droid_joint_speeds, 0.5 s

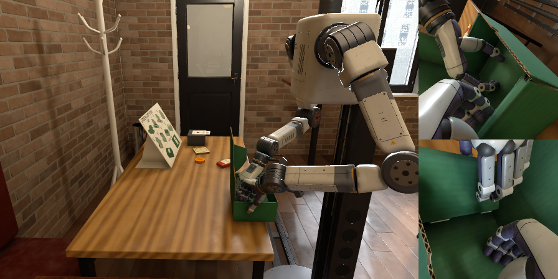R joints -19 14 -41 103 -6 -43 8, 271 -6 817, -1 0 -100, 79 61 -1, 41, tips 15 19 124, 21 75 124, 4 74 124, -13 77 122, -27 80 109. L joints -24 29 -22 110 55 -42 -91, 294 119 855, 40 -8 -91, 1 100 -9, 40, tips 15 -20 124, 21 -76 125, 4 -76 125, -12 -73 122, -28 -75 109. Torso joints 908. Base. Camera 418 993 1413, 2 -94 -33, -100 -2 0

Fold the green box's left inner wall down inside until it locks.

[0.00, 0.00, 0.00, 0.00, 0.00, 0.00, 0.00, 0.54, 0.000, 0.000, 0.000, 0.000, 0.000, 0.000, 0.000, 0.000, 0.000, 0.000, 0.000, 0.000, 0.000, 0.000, 0.000, -0.07, 0.04, -0.04, -0.02, -0.04, 0.26, -0.20, 0.81, -0.001, -0.008, 0.000, 0.000, 0.008, 0.000, 0.000, 0.008, 0.000, 0.000, 0.004, 0.000, 0.000, 0.004, 0.000, 0.000, 0.000, 0.000, 0.000]
